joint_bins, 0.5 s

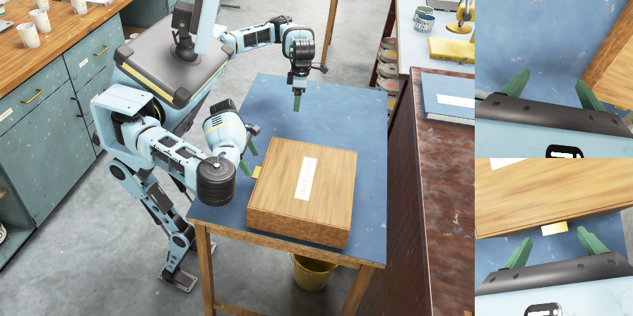R joints 117 22 -93 139 -119 97 -71, 363 -49 118, 43 6 -90, 13 -99 -1, 90. L joints 116 62 -77 124 -84 100 -102, 415 277 177, 0 0 -100, 26 -97 0, 90. Torso joints 393. Base. Camera 702 -931 996, -30 68 -67, 91 41 0

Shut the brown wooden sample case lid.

168 128 159 130 189 130 130 208 128 128 128 128 128 128 128 210 128 128 128 128
